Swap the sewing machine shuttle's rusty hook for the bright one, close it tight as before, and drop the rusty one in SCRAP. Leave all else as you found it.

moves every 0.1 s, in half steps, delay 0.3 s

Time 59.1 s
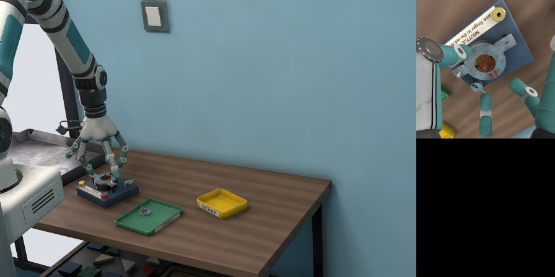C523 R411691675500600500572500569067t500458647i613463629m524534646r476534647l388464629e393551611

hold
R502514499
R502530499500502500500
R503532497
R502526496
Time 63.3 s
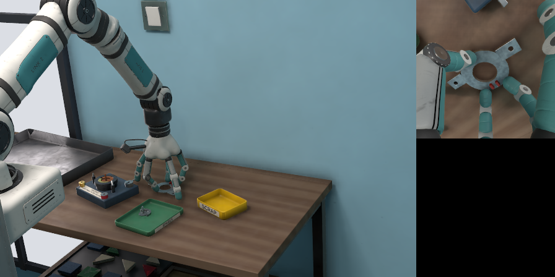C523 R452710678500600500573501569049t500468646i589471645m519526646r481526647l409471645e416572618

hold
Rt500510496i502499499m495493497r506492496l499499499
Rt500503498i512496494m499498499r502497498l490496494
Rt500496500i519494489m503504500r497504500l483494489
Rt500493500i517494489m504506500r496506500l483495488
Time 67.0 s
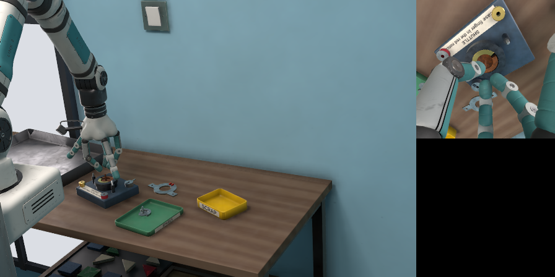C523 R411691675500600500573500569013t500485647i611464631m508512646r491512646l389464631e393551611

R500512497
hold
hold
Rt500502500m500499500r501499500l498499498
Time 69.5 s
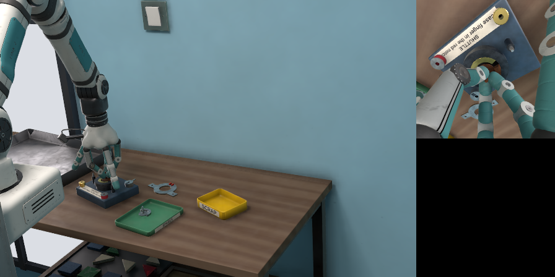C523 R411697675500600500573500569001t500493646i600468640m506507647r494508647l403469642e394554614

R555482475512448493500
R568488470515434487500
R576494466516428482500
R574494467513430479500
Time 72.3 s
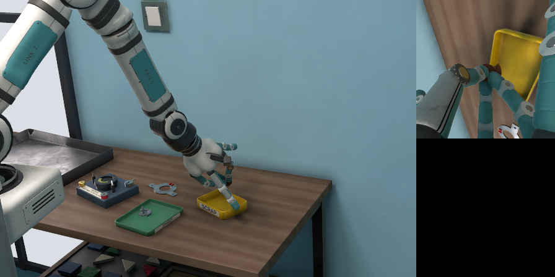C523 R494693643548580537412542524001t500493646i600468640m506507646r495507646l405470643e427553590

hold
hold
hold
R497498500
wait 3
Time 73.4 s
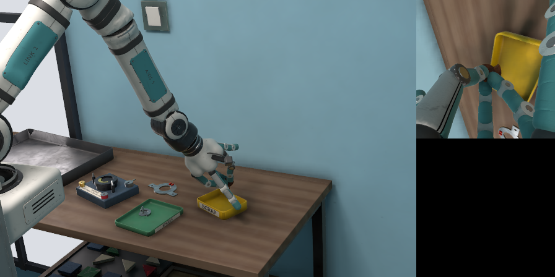C523 R495693643548580537412542524001t500493646i600468640m505507646r494507647l405470643e427553590

R497530500
R499524498
R499514498
hold
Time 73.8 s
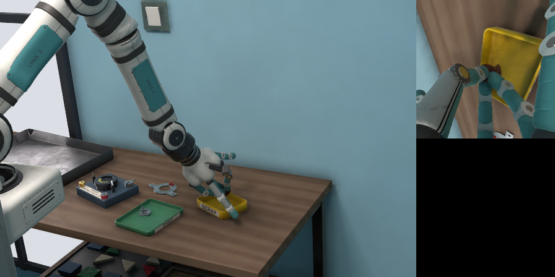C523 R492700644548579537412542523001t500493646i600468640m506507646r494507647l405470643e429557594

hold
hold
Rt500504498m497497498r503496497l497499498
Rt500501500m500499500r500499500l499500500
Rt500499500m500501500r500501500
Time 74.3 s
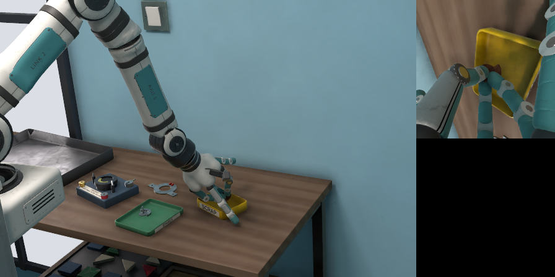C523 R492703644548579537412542523001t500493646i600468640m506507646r494507647l405470643e431560595

Rm500501500r499501500
Rt500499499m500501499
Rt500498499i501500499m501501499r499501499
Rt500495500i503499498m503503499r498503499l496498497
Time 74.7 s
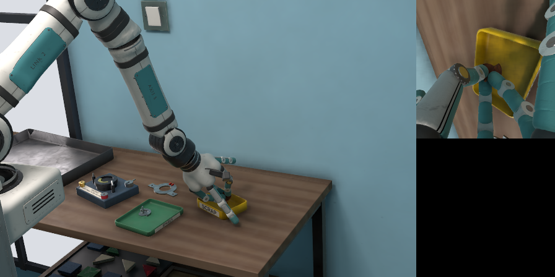C523 R492703644548579537412542523004t500492647i600468640m507508647r494508648l405470643e431560595

Ri508497494m502503500l490496493
Rt500496501i508497493l488496491
Ri508497493l488496491
Ri507498494l492497493
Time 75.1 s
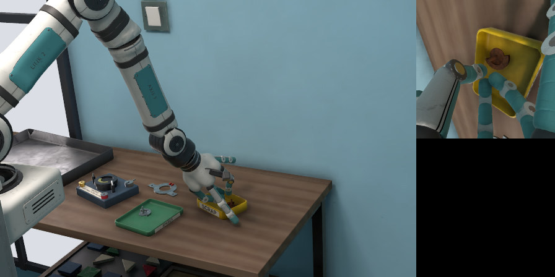C523 R492703644548579537412542523009t500488646i602467639m508510646r492510646l403469642e431560595

Ri507498493l494498494
Ri504499496l496499496
Ri503499497
hold
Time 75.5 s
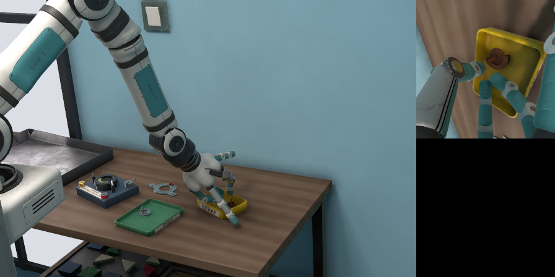C523 R492703644548579537412542523013t500486647i609464633m509511646r491512646l390464632e431560595

R499492498m500501500
R499480498
R499470498i503499497
R500464500i503499497
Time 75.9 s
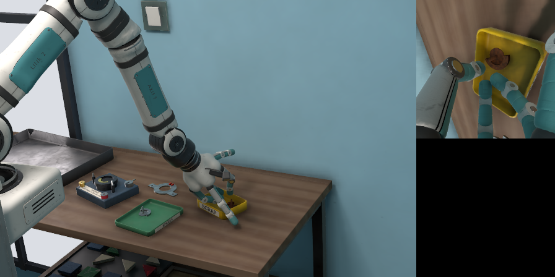C523 R492703644548579537412542523013t500486647i610464632m509511646r491512646l388464629e431560595

R492466499497500503500
R475472498492498509500
R453482497487496519500
R429492496483496527500
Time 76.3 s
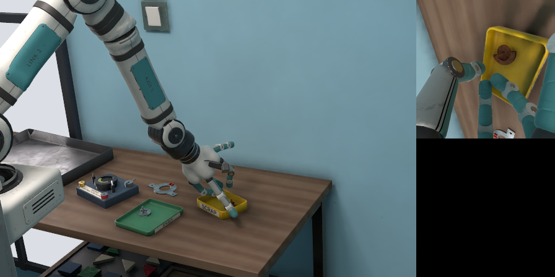C523 R492697644548579537412542523013t500486647i611464631m509512646r491512646l388464629e428556593

R410500494478496533500
R395506496474494537500
R387512495470494535500
R384518495470496533500
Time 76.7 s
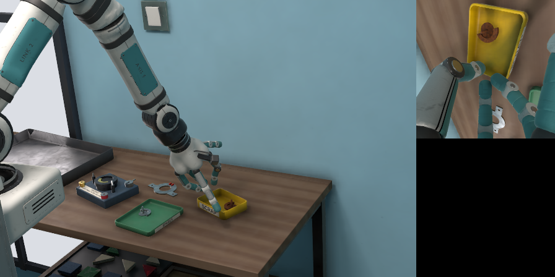C523 R480694643534589529406530517013t500486647i611464631m509512646r491512646l388464629e422550591

R391518494473496527500
R404516494478496523500
R422514494484498516500
R445510496492500509500
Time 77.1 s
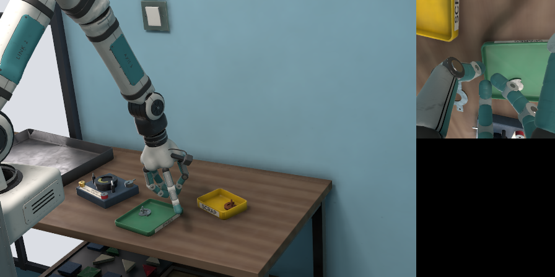C523 R455698641510599510401509510013t500486647i611464631m509512646r491512646l388464629e416548595

R466506497
R487502497498500501500
hold
hold
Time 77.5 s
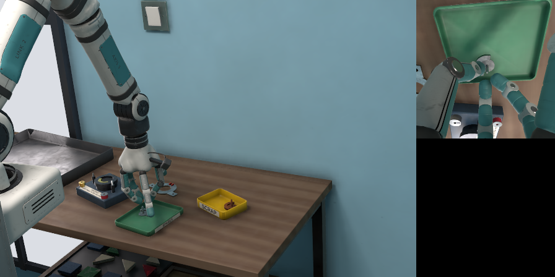C523 R440701640501600500400500508013t500486647i611464631m509512646r491512646l388464629e411549600

hold
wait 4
R497510503
R495520507
R497524505
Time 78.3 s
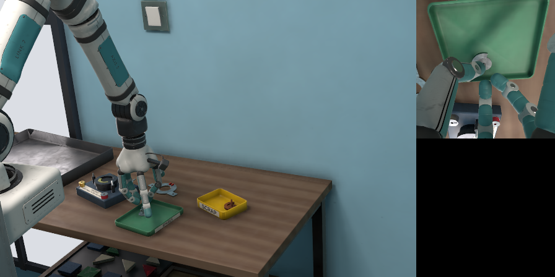C523 R440701640500600500400500508013t500486647i611464631m509512646r491512646l388464629e411549600

R498522501
R500518497
R500514497501500502500
R500508497
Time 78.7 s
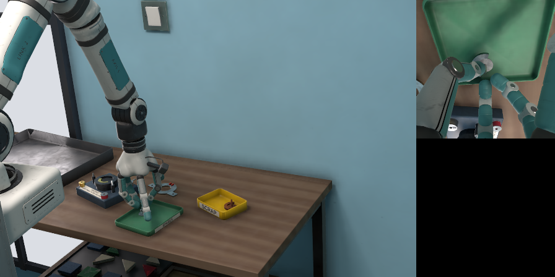C523 R439705641500600500400500508013t500486647i611464631m509512646r491512646l388464629e412551603

hold
hold
hold
Rt500504500i501499498m498498500r502498500
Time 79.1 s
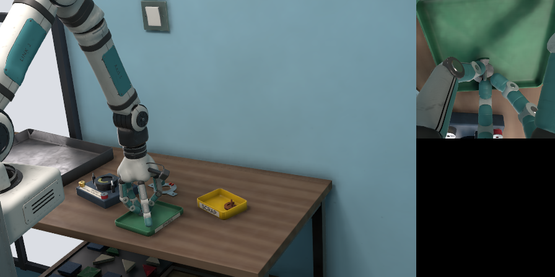C523 R439708641500600500400500508013t500486647i611464631m509512646r491512646l388464629e413554604

Rt500505500m498497500r503497500
Rt500505500m498497500r503496500
Rt500505500m497496500r503496500
Rt500505500m497496500r503496500
Rt500501500i504499496m496496500r504496501
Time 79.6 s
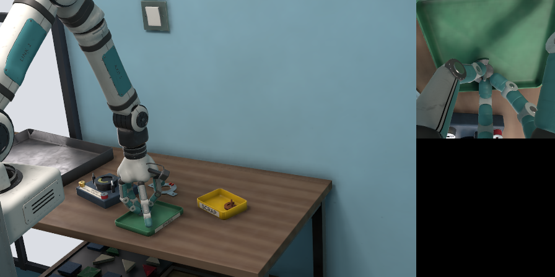C523 R439708641500600500400500508009t500488647i610464632m508511646r492510647l388464629e413554604

Rm495494502r501499499
Rt500505498m497497500r503496497
Rt500509496i502500498m497496495r504494495l503501503
Rt500511494i499501501m496494492r505493495l506502505
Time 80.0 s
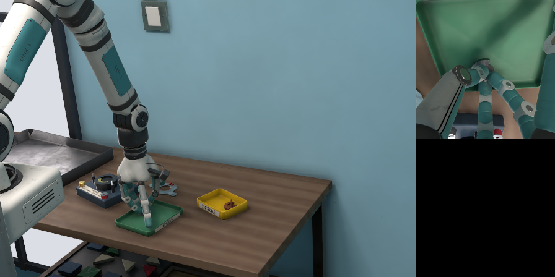C523 R439708641500600500400500508003t500492648i608464633m506507647r494508649l388464629e413554604

Rt500508495i496502503m497495494r504493496
Ri496501503m497496496l506502505
Ri497501502r504492495l506502505
Ri499500500l506502505
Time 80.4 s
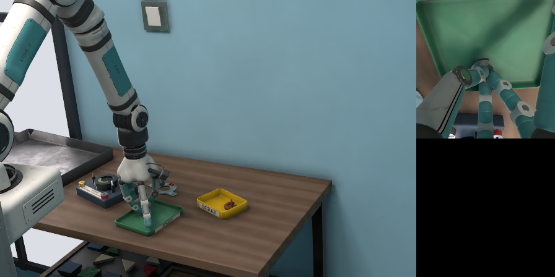C523 R439708641500600500400500508001t500493647i607465634m505506648r494508648l390464631e413554604

Rm496497497l506502504
R500494500i502499498l507502504
R500490500l507502504
R499484498l507502504
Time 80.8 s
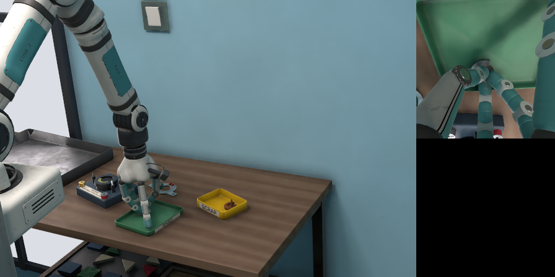C523 R439708641500600500400500508001t500493647i599468641m506506646r493508648l397467637e413554604

R500482497i504499497l506502503
R497470503500498500500
R490454510500496500500
R473444530500490500500
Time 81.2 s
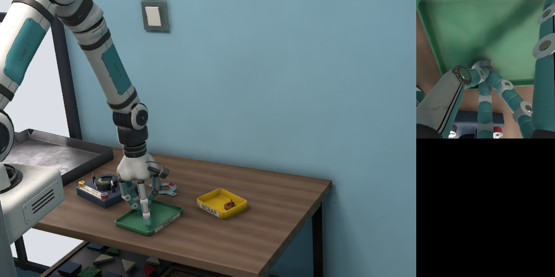C523 R439706642500600500400500508001t500493647i596469642m505506646r493508648l405469642e413553604

R451444556500484500500t500508495m496497497r506491494l501500501
R433454579500480500500t500509495m495496497r506490494
R423472589500478500500i504499497r506490493l502500501
R423488589500478500500
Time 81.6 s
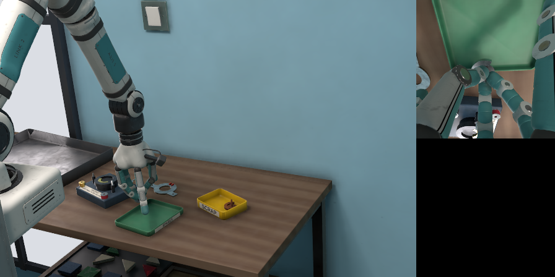C523 R436698645500600500400500504001t500493647i596469643m505506646r493508648l409471644e408548600

R429500584501482502500
R442506568501488502500
R460508546501494502500
R478506526501496502500
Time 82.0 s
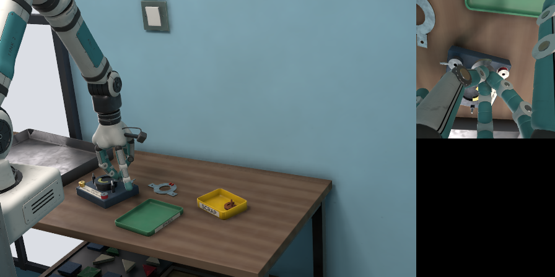C523 R421691663501600500401501488000t500493647i595469643m505506646r493508648l411471645e398548606

hold
hold
hold
hold
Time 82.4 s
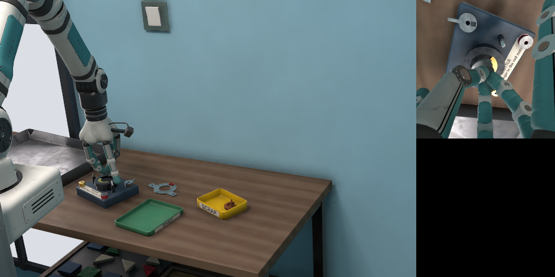C523 R411693675500600500402500482000t500493647i595469643m505506646r493508647l411471645e393552612

hold
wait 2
R500506497503492497500
R500514497506486495500
R499516496506488495500
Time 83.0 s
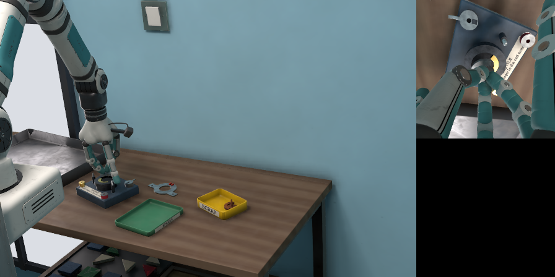C523 R411693675500600500402500482000t500493647i595469643m505506646r493508647l411471645e393552612

R499516496t499510494m496497497r507489493
R500516497
R502514499
hold
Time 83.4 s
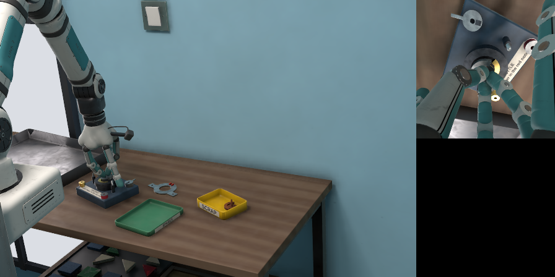C523 R411696675503600503403503474000t500493647i595469643m505506646r493508647l411471645e393552613

hold
R500502497
Rt499510494m497498498r507490493
R500498497
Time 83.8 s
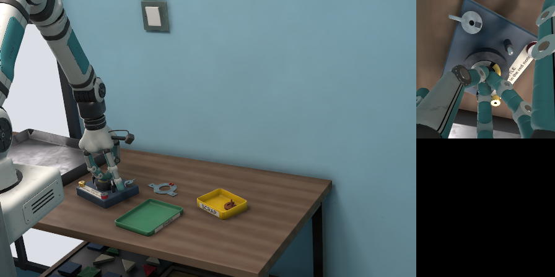C523 R411699675503600504403504474000t500493647i595469643m505505646r493507647l411471645e393554614

hold
hold
hold
R500498497
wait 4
Rm498499499r506490493
hold
hold
hold
Rt500506497i503499498m500499499r503494496
Rt500501500i501500500m501500500r499499500
Rt500499500m502500500r498500500
Rm501501500r498501500
Rt500499499m501501500
Ri499500500m501502500r499501500
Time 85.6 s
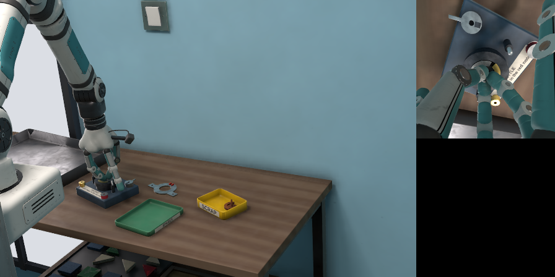C523 R411698675503600503403503475002t500492648i595470643m506506646r492507648l411471645e393554614

Rt500494499i503499498m503504500r498504499l496499498
Rt500493500i510496493m502505501r499504500l487496493
Rt500493500i512496492m501504501r500503500l484495491
Rt500498500r501502500l485495490
Ri505498496r501501500l490497492
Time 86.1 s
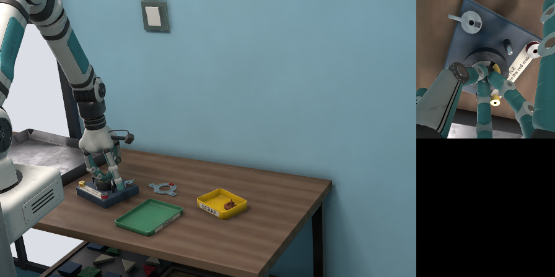C523 R411699675503600503403503475007t500490647i595470643m508508646r490509647l410471645e393554614

Ri504499497r501501500l493498494
Rt500501500i504499497m500502500l492498493
Ri504499496m500502501
Ri504499496l497499497
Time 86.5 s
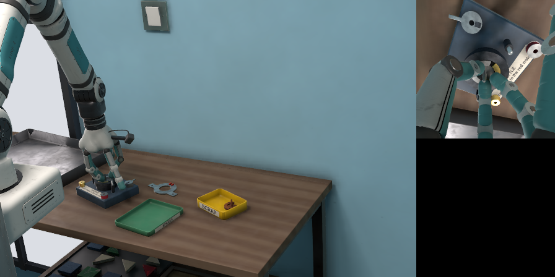C523 R411698675503600503403503474013t500484646i605466636m508511646r491511647l394465635e393554614

R500492497t500497500i505498496m503504501r498504500
R500480497t500493500m505508500r496506500
R504470499500510500500t500490500m507509500r494508500
R513468500500528500500t500489500m507509500r493509500l499500499
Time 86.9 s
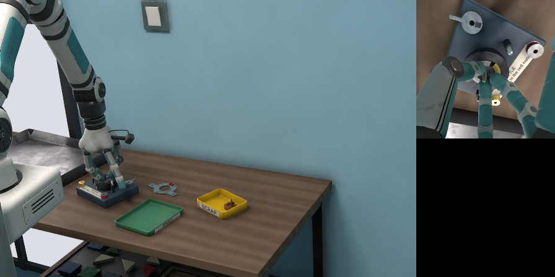C523 R411698675503600503403503474013t500485646i609465632m508511646r491512647l387464629e393554614

R523474499500550503500t500489500m507509500r493510500
R531478500500572503500t500489500m507509500r493510500
R538484499501588502500t500489500m507509500r493510500
R543490501503596503500t500489500m506509500r493509500
